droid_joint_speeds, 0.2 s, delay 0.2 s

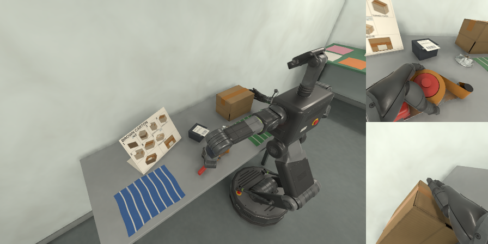R joints -4 41 -18 105 -19 4 147, 473 -196 948, 45 90 -2, 89 -45 -3, 29, tips 56 104 74, 27 143 97, 5 153 103, -18 145 97, -40 123 85. L joints 8 100 -80 109 57 35 58, 222 397 842, 9 -66 -75, -99 -13 -1, 96, tips 15 9 123, 21 -113 120, 4 -110 125, -13 -108 122, -28 -106 101. Torso joints 348. Base. Camera -389 914 1876, 67 -33 -67, -50 -86 -8

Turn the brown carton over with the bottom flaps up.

[0.00, 0.00, 0.00, 0.00, 0.00, 0.00, 0.00, 0.70, 0.000, 0.000, 0.000, 0.000, 0.000, 0.000, 0.000, 0.000, 0.000, 0.000, 0.000, 0.000, 0.000, 0.000, 0.000, 0.00, 0.00, 0.00, 0.00, 0.00, 0.00, 0.00, 0.00, 0.001, 0.010, -0.001, 0.001, -0.012, -0.005, 0.004, -0.013, -0.007, -0.001, -0.012, -0.002, 0.000, -0.011, -0.006, 0.000, 0.000, 0.000, 0.00]
